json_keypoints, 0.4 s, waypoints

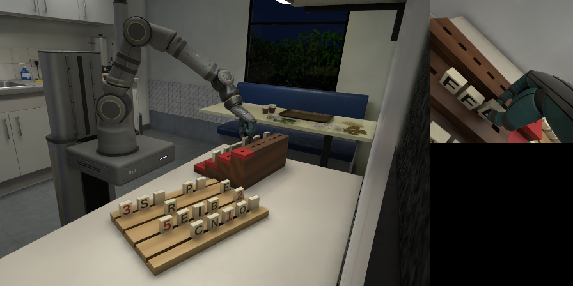R 468 216 984, 1 1 -100, 99 -16 1, 3, tips 13 28 104, 13 49 105, 5 38 53. Base. Camera 842 -627 1274, -48 81 -32, 85 52 4
{"arm": {"points": [466.9, 214.8, 1104.4, 456.7, 217.9, 984.3, 479.3, 214.2, 984.5], "thumb": [12.7, 28.0, 103.9], "index": [13.3, 49.1, 105.1], "middle": [5.4, 37.9, 52.8]}, "base": [0.0, 0.0, 0.000]}

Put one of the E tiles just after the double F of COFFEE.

{"arm": {"points": [467.5, 214.7, 1100.0, 458.7, 217.5, 979.9, 478.4, 214.3, 980.1], "thumb": [13.7, 34.8, 102.3], "index": [14.3, 43.1, 103.1], "middle": [5.3, 37.9, 53.5]}, "base": [-0.1, 0.1, 0.000]}
